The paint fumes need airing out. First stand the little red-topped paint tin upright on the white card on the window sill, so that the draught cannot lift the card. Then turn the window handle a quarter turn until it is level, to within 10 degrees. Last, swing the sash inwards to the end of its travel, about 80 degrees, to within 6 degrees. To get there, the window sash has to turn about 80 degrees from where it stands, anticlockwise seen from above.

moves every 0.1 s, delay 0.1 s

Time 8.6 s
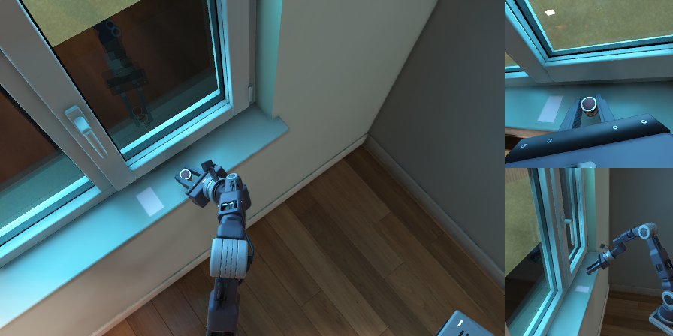C566 R448787367435560547558500581030e490705292

R453500472500486500500
R453504473500486501500
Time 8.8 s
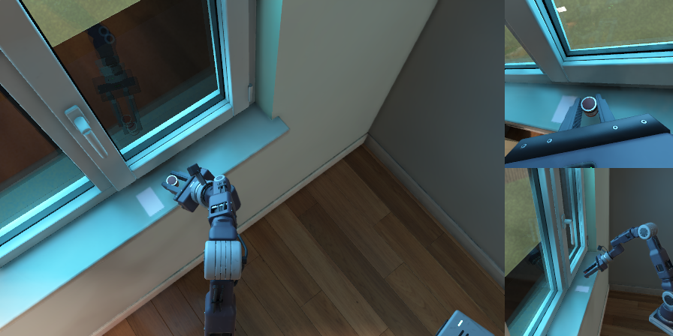C566 R439787362431560541551500586030e488704291

R458508475500486501500
R468512481500489501500
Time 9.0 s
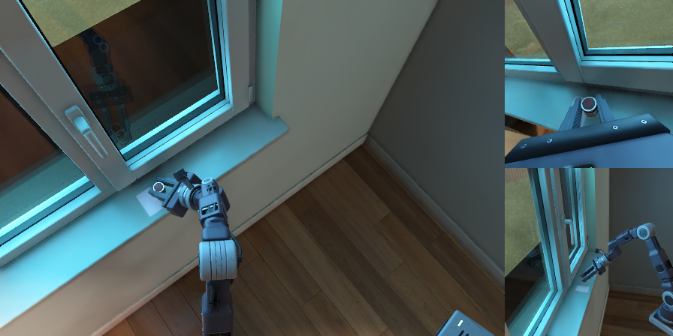C566 R430788357427559534543500590030e486705292

R480513488500493500500
R492509495
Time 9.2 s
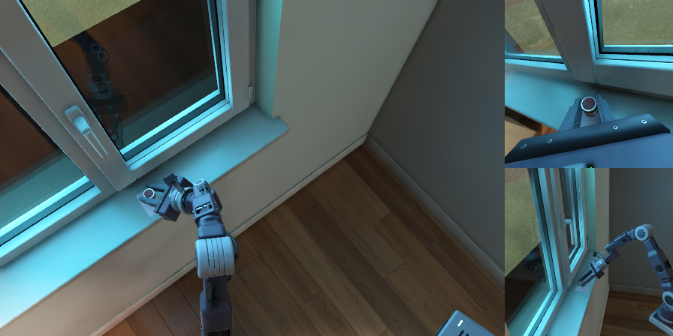C566 R426791354425559531538500593030e485706294

hold
hold
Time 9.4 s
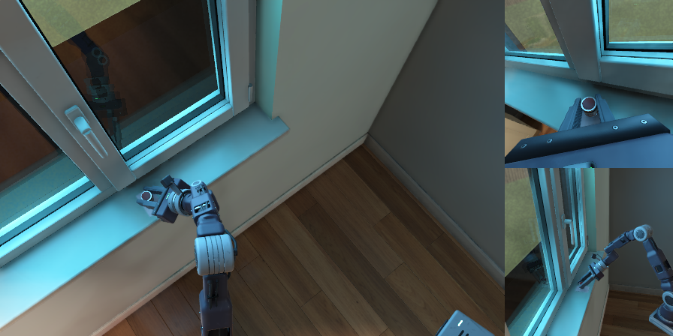C566 R425792354425559530537500593030e485706294

hold
R500500500
hold
R500503500
R500506500
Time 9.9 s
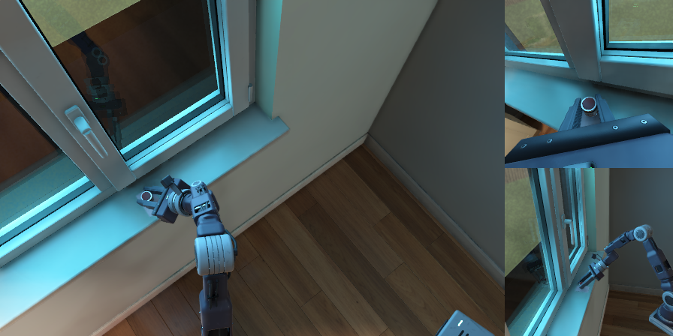C566 R425792354425559530537500593030e485706294

R500508500
R500507500500500500520
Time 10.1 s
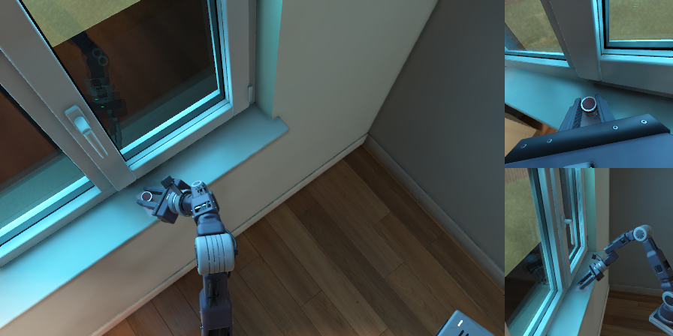C566 R425793354425559530537500593030e485707296

hold
R500502500
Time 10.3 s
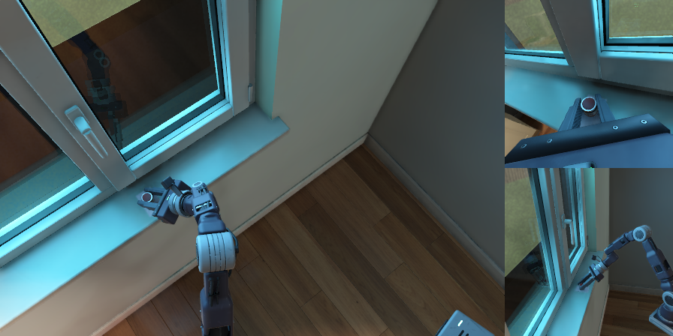C566 R425794354425559530537500593031e485708296

hold
hold
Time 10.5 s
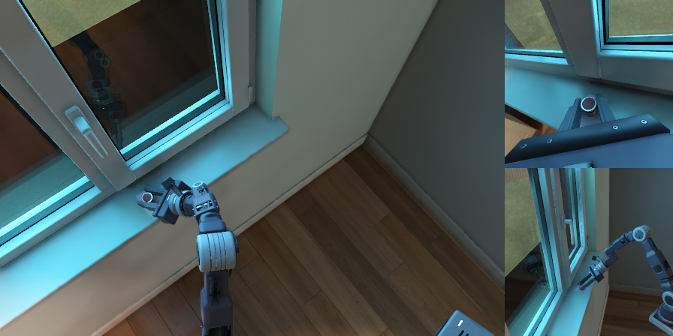C566 R425795354425559530537500593050e485708296

hold
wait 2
R504494498
